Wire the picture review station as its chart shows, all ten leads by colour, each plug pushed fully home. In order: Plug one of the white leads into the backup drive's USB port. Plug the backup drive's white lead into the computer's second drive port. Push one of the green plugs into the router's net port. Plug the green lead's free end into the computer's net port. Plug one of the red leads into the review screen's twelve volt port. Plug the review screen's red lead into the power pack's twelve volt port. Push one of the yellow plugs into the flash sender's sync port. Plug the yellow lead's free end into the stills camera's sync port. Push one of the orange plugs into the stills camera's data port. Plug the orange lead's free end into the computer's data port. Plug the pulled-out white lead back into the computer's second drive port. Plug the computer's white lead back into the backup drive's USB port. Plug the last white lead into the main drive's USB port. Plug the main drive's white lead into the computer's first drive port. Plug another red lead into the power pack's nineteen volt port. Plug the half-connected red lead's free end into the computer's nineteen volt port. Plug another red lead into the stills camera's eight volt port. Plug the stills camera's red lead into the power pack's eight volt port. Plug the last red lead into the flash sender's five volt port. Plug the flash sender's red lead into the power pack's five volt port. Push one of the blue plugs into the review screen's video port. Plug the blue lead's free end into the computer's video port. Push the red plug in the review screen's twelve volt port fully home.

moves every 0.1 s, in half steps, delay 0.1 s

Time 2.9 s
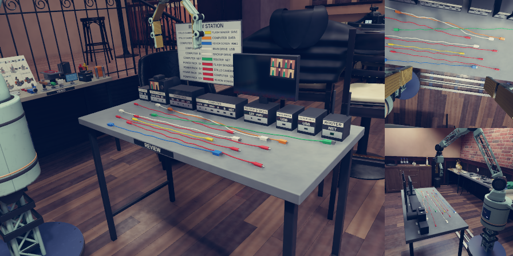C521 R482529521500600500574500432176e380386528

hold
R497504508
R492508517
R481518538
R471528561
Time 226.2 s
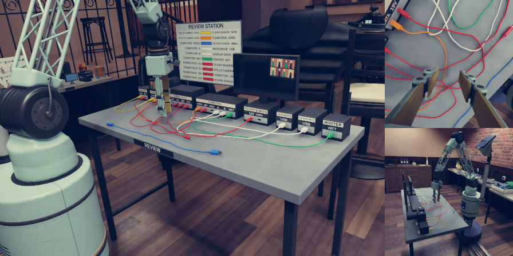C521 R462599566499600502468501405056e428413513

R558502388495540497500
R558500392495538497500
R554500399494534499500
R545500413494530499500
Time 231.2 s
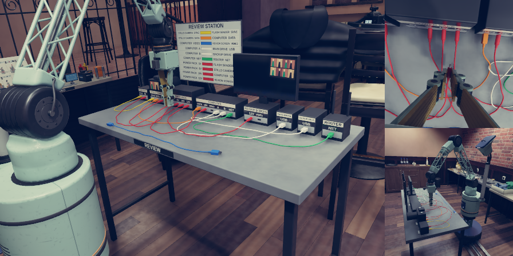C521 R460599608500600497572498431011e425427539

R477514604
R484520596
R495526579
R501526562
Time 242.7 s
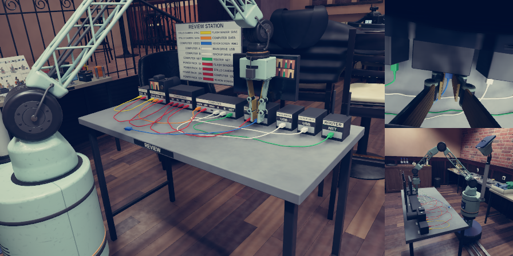C521 R557606547500600500573500432019e482440505

hold
hold
R498498499499500502515
R497500498500500500508
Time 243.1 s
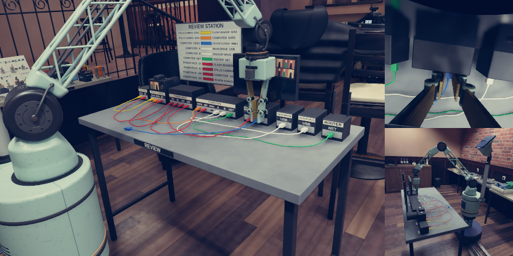C521 R556606547500600500573500432019e482440506

hold
hold
R500494500
R498480499
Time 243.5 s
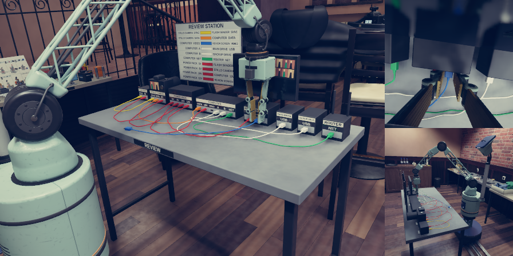C521 R556606547500600500573500432027e481440505

R482468496
R453462489
R419468490500494500529
R393484494500482500500
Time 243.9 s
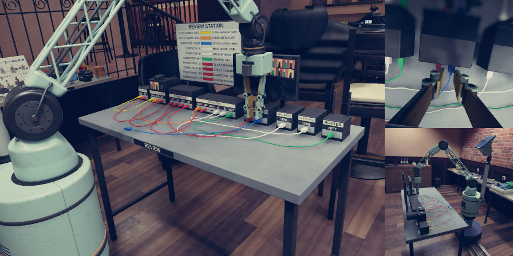C521 R549600545500600500574500432027e473432502

R380498503499470502500
R373500510498458503500
R373500517498450503500
R374500520498446503500
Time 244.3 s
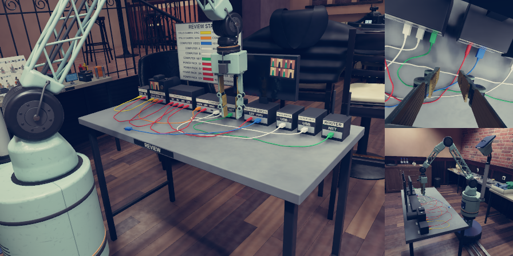C521 R523599546502600500588498453056e457422504

R374502520500446504500
R374502520499448506500
R374500520499448506500
R374500520499448506500
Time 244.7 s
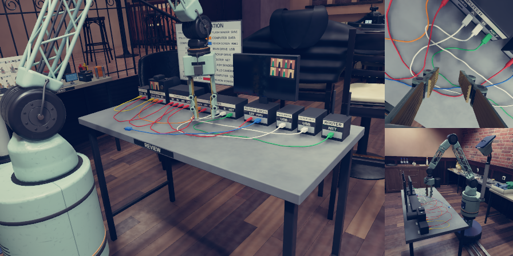C521 R496599551502600500600498491056e442416507

R375500519500448504500
R374502520501446506500
R374502520500446507500
R374502520499448506500
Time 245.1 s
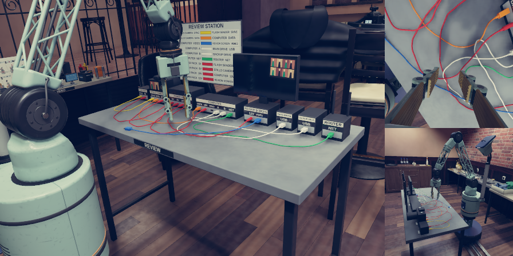C521 R469599555503600500595497531056e427412509

R374502520499448506500
R372500519500448507500
R380502519500450507500
R391502516500454507500
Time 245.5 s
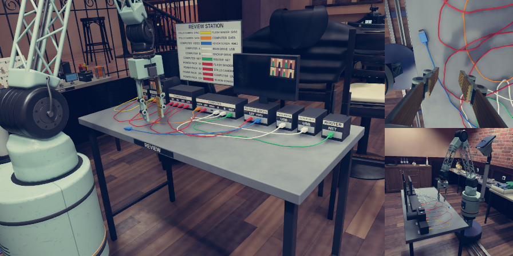C521 R441599559503600499576498565056e412409512

R408502515500460507500
R426500513502468508500
R445500508500478507500
R466502505500486507500
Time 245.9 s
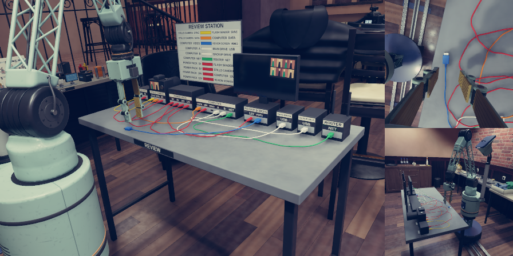C521 R423599562503600500555499583056e403408514

R482502505501492506500
hold
hold
hold
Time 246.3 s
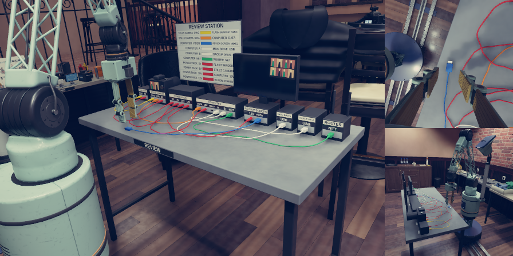C521 R419599563501600500551500586056e403408514

hold
R497514501499500502473
R497530501
R499544502
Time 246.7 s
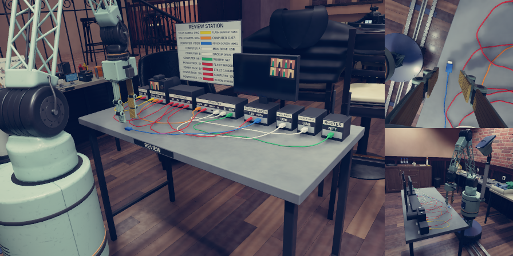C521 R419601563500600500551500586056e404410518

R499544502
R499536502
R498524499
R500512500
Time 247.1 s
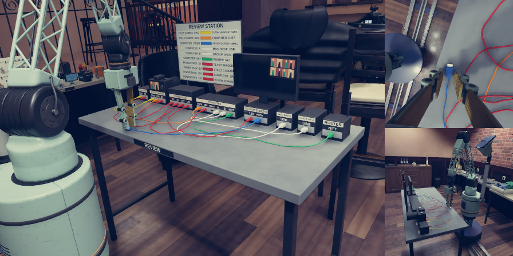C521 R419610563500600499551501586029e407415526

hold
hold
R498500499500502500471
hold
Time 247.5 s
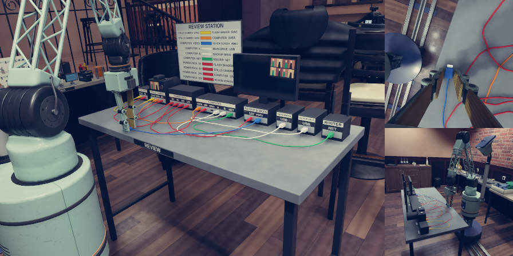C521 R419611563500600499551501586029e407415526

hold
hold
hold
hold
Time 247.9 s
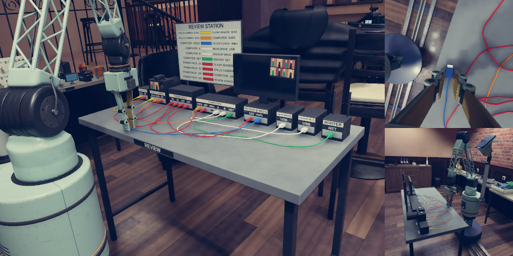C521 R419611563500600499552501586019e407415526

hold
hold
R500486500
R503470502
R514448504500508500500
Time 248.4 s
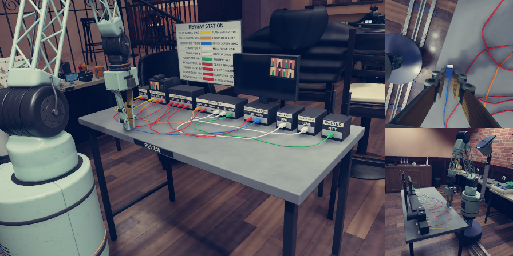C521 R419608563500600500552500586019e406413523

R532440509500522500500
R562456518500542500500
R589484527500560500500
R605500533498568499500
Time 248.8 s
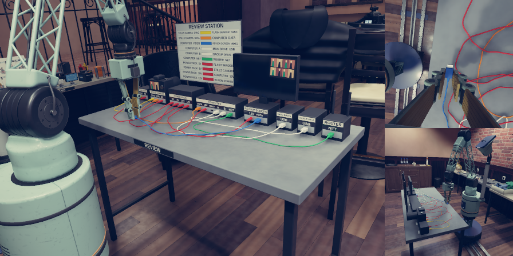C521 R431599567498600500575501567019e410410515

R606502531499570497500
R606504531499572494500
R607504529499572494500
R607504529499570494500
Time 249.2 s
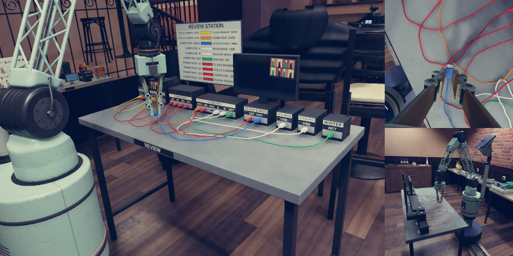C521 R454599573497600499598503519019e423415519

R606504531499570494500
R606504531500570496500
R606504531500570496500
R606504531500570496500
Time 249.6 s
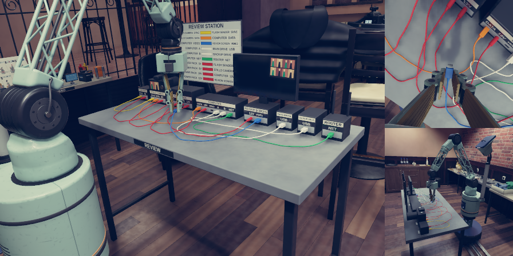C521 R476599580497600499594503467019e436421522

R604508530499566494500
R599514527500550493500
R591522521501534494500
R577526517501518494500
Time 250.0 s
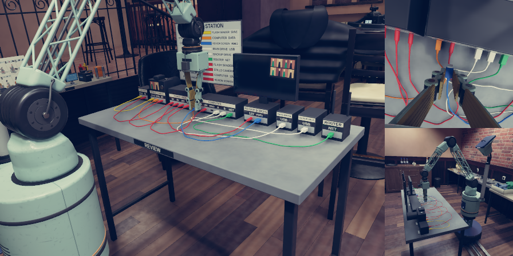C521 R497602585498600499575501434019e448429527

R558528513
R534524510
R519518507502500497500
R507512504
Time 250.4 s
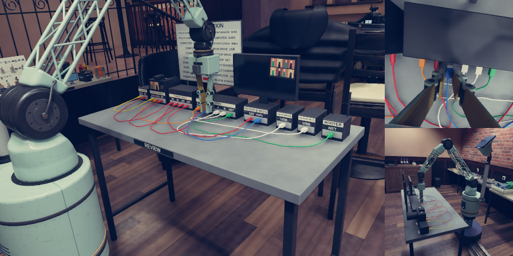C521 R506606588499600499573500432019e454434529

hold
hold
hold
R504498505
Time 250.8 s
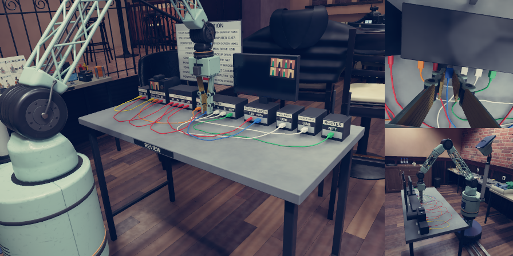C521 R506607588500600500573500432019e454434530

R509498508
R510498511
R510500511
R510500511
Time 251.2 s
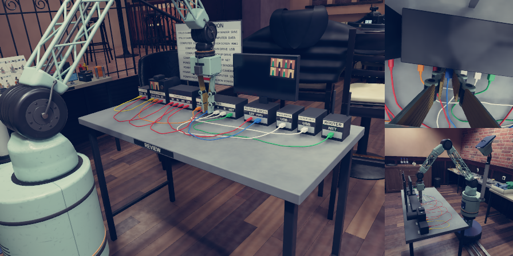C521 R508607590499600499573500432019e455435531

R511500512
R513500513
R515500514
R510500511
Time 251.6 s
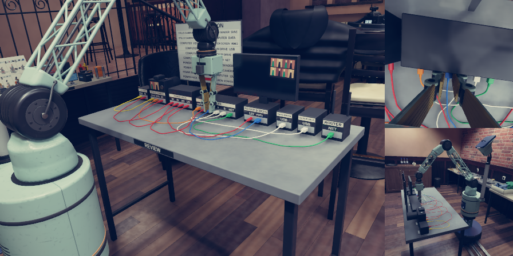C521 R509606591498600498573500432019e456437532

hold
hold
R504500505
R498500499
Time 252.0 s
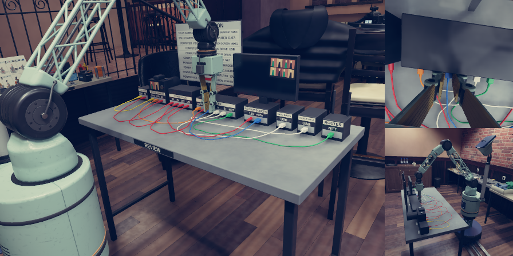C521 R509606591499600499573500432019e456436531

R498500496
hold
hold
R499500497498500499514
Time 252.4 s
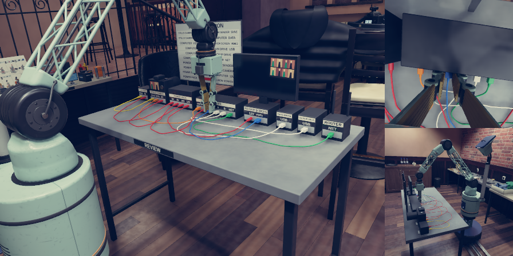C521 R509607591499600500573500432019e455436531

R498500496501500498508
hold
hold
R499500502
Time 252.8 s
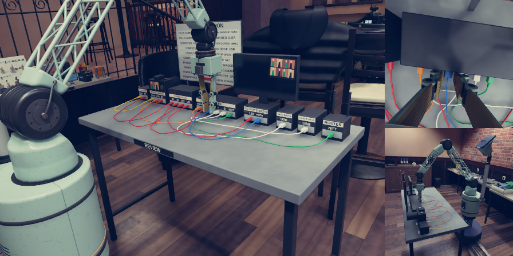C521 R509606590500600500573500432027e455435530

hold
R500494500
R499482497
R496470483
